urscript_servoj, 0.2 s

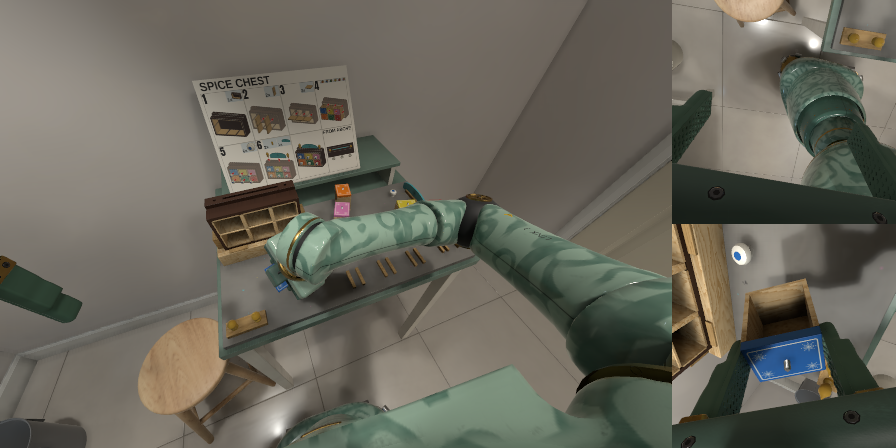R joints 71 20 -81 124 76 -109 16, 410 19 929, 41 28 -87, -80 -36 -49, 55. L joints 146 69 -109 136 161 -119 107, 307 275 1125, 0 0 -100, 0 -100 0, 110. Torso joints 311. Base. Head -16 48. Camera 152 -21 1345, 64 -18 -74, -27 -96 0
servoj([1.2395, 0.3524, -1.4170, 2.1632, 1.3297, -1.9015, 0.2790]) # right
rq_move(127) # right
servoj([2.5502, 1.2129, -1.8947, 2.3814, 2.8107, -2.0846, 1.8647]) # left
rq_move(0) # left
set_torso([0.311])
set_base([0.000, 0.000, 0.0000])
set_head([-0.2740, 0.8397])

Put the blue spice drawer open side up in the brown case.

servoj([1.2842, 0.2650, -1.5042, 2.1404, 1.2184, -1.9715, 0.1651]) # right
rq_move(151) # right
servoj([2.5501, 1.2142, -1.8945, 2.3813, 2.8103, -2.0846, 1.8638]) # left
set_base([0.000, 0.000, 0.0001])
set_head([-0.2712, 0.8404])
